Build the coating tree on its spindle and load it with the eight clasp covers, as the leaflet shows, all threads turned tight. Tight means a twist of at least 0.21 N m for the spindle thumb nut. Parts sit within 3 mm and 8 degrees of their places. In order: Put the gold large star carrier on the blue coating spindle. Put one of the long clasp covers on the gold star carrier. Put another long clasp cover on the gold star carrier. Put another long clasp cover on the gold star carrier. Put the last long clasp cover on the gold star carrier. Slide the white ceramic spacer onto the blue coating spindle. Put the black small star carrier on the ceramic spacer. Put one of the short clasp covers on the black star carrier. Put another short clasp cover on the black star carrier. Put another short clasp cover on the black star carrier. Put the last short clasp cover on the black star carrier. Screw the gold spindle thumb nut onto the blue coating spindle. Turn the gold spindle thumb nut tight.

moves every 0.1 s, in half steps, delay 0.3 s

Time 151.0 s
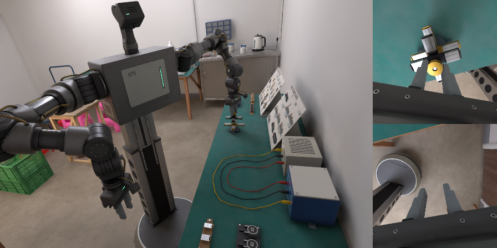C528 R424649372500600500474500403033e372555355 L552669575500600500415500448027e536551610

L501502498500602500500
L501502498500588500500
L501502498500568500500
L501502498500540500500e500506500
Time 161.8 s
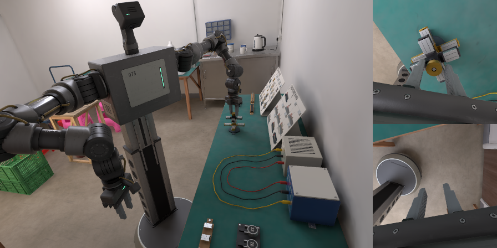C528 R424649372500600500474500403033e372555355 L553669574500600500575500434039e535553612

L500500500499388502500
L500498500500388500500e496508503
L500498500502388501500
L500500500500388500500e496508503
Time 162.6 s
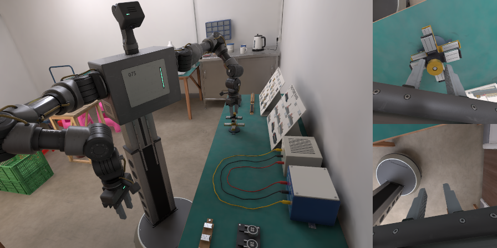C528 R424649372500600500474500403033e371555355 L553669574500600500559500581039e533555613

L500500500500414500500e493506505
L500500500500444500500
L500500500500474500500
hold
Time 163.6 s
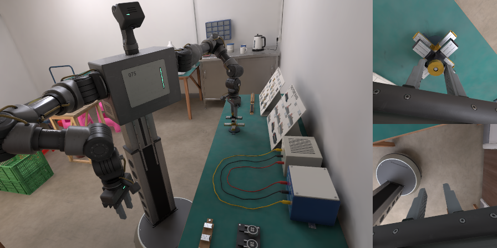C528 R424649372500600500474500403033e371555355 L553669574500600500476500597039e532557614

hold
L499498497498506499500
L499498497498528499500
L499498497500556500500
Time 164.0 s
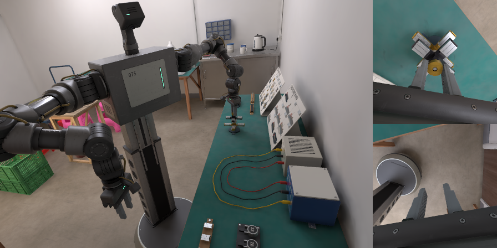C528 R424649372500600500474500403033e371555355 L553669575500600500476500597027e532557614

L499498497500584500500
L499498497499602502500e503498499
L499498497499610502500
L501498498500612500500
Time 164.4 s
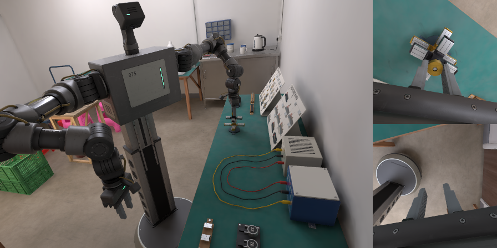C528 R424649372500600500474500403033e371555355 L553669575500600500515500599027e533556613

L501498498500612500500
L501498498500612500500e500494500
L501498498500612500500
L501498498500612500500
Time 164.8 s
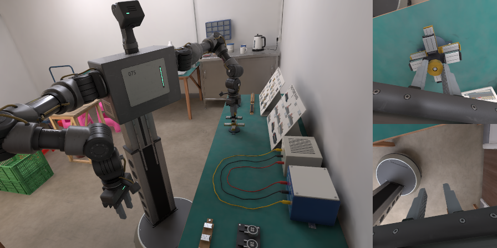C528 R424649372500600500474500403033e372555355 L553669574500600500583500556027e534554612

L503498499500612500500e500498500
L503498499500612500500
L503498499500614500500
L503498499500612500500
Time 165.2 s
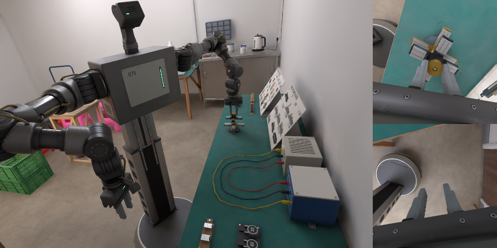C528 R424649372500600500474500403033e372555355 L553669574500600500597500477027e534554612

L503498499500612500500e500496500
L503498499500612500500
L503498499500610500500
L504498497500610500500
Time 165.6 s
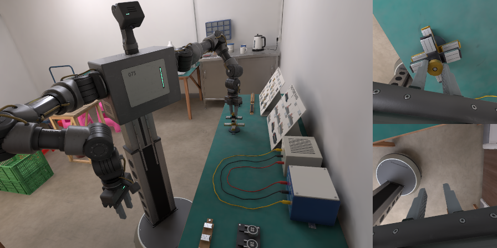C528 R424649372500600500474500403033e372555355 L552669575500600500548500412027e535553611

L504498497500612500500e504496497
L504498497500612500500
L504498497500614500500e500500500
L504498497500614500500
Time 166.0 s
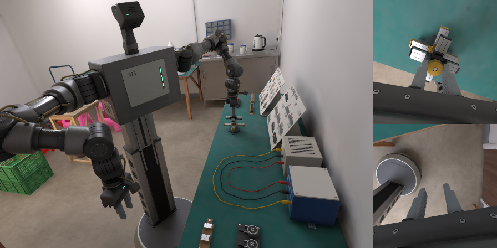C528 R424649372500600500474500403033e372555355 L552669575500600500468500405027e536551610

L504498497500612500500
L505496496500612500500
L503496495500612500500e504496497
L503496495500610500500
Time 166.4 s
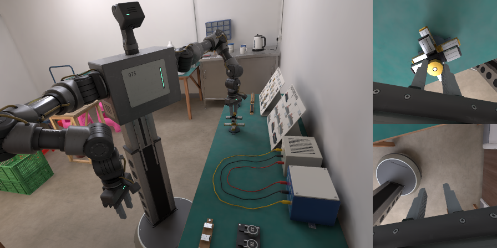C528 R424649372500600500474500403033e371555355 L552669575500600500408500460027e537551610

L502496496498594499500
L502496496498572499500
L502496496500542500500
hold
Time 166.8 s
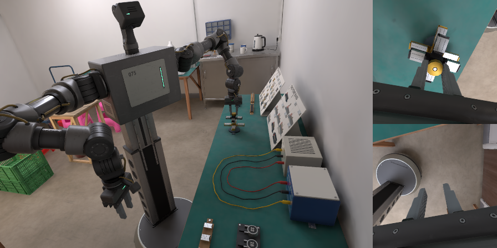C528 R424649372500600500474500403033e372555355 L553669575500600500407500536027e538550609

hold
hold
L500496496500500500512
hold
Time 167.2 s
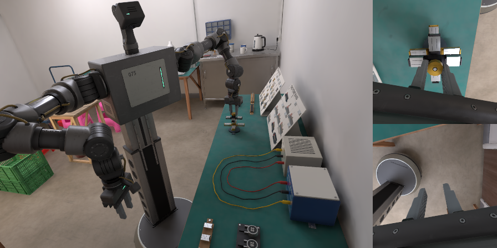C528 R424649372500600500474500403033e372555355 L553669575500600500415500553027e538549608

hold
hold
L499500502500494500500e495504504
L501500503500472500500e492508507
L500500500500444500500
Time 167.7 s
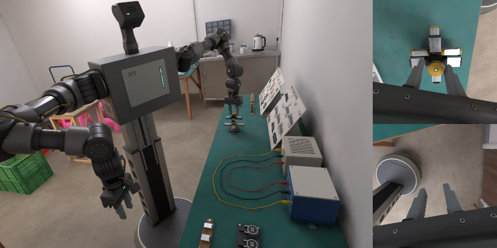C528 R424649372500600500474500403033e371555355 L553669574500600500415500553039e538549608

L500500500500416500500
L500500500500398500500
L500500500500390500500
L500500500500388500500e495504504
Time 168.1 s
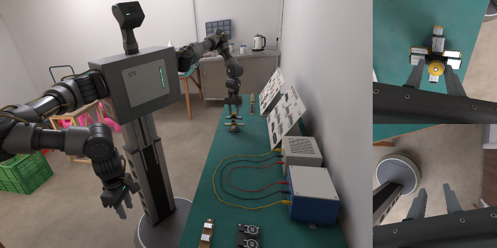C528 R424649372500600500474500403033e371555355 L553669574500600500404500526039e537550609

L500500500500388500500
L500500500500388500500
L498500499500390500500e492508507
L500500500500388500500
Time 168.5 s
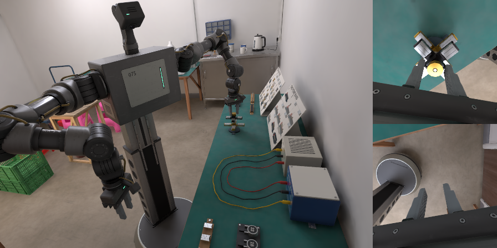C528 R424649372500600500474500403033e372555355 L553669574500600500415500448039e537551610

L500500500500386500500
L499500502500388500500
L500500500500388500500e496508503
L500498500502388501500
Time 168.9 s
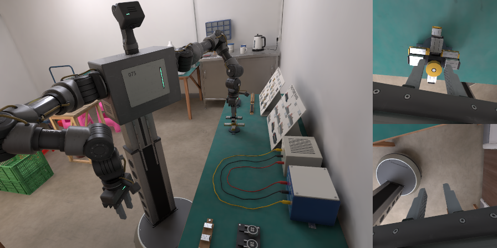C528 R424649372500600500474500403033e372555355 L553669574500600500481500402039e536552611

L500498500500388500500
L500500500500388500500e496504503
L500500500500388500500
L500500500500388500500e496510503
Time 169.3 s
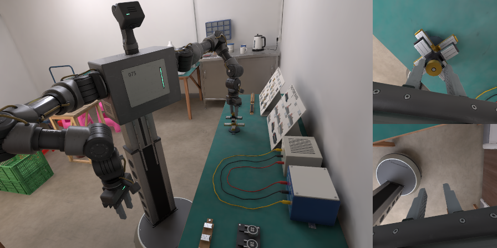C528 R424649372500600500474500403033e372555355 L553669574500600500560500420039e535553611

L497500501500388500500
L500500500500386500500
L500500500500388500500e496508503
L500500500500390500500
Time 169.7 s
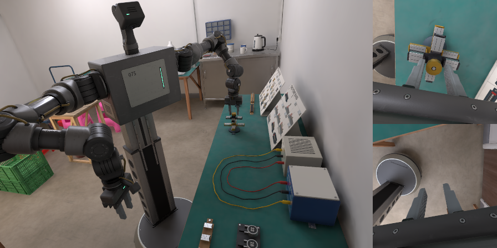C528 R424649372500600500474500403033e372555355 L553669574500600500600500490039e534554612

L500498500500388500500
L500498500499388502500e496506503
L500500500499388502500
L500500500500390500500e496508503
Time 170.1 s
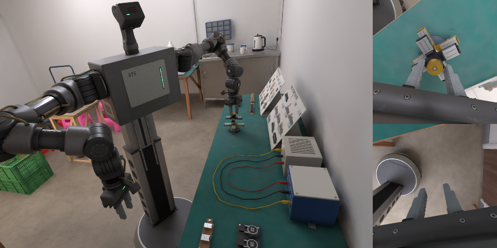C528 R424649372500600500474500403033e371555355 L553669574500600500574500567039e533555613

L500500500500406500500
L500500500500426500500
L500500500500458500500
hold
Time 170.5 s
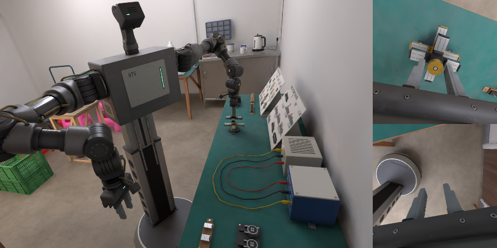C528 R424649372500600500474500403033e371555355 L553669574500600500503500600039e532556613

hold
hold
L500500500500500500461
hold
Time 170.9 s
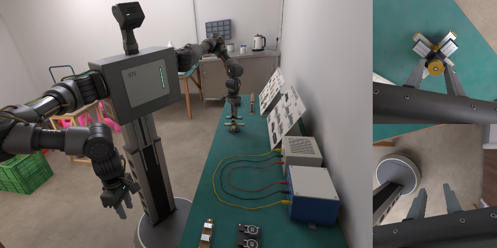C528 R424649372500600500474500403033e371555355 L553669574500600500477500597039e532556613

hold
hold
hold
hold
L499500497500516500500e499504502
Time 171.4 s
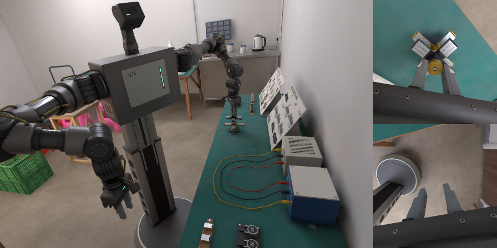C528 R424649372500600500474500403033e371555355 L553669575500600500477500597027e532556613

L499500497500542500500
L499500497500570500500
L499500497500594500500e500498500
L499498497500608500500
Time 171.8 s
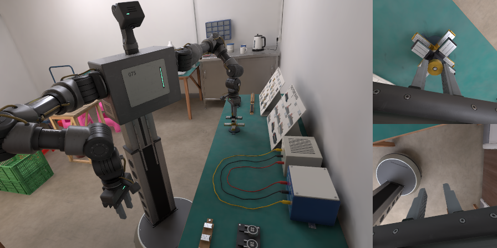C528 R424649372500600500474500403033e372555355 L553669575500600500490500600027e532556613

L501498498500612500500
L501498498500614500500e504494497
L501498498500614500500
L501498498500612500500
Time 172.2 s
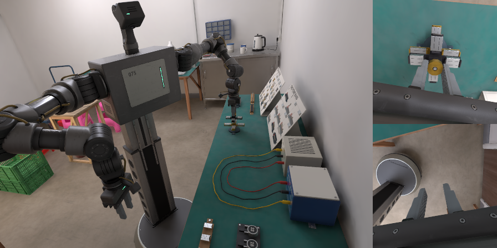C528 R424649372500600500474500403033e372555355 L553669575500600500561500579027e533555613

L501498498500612500500e504494497
L503498499500612500500
L503498499500614500500
L503498499500612500500e500498500
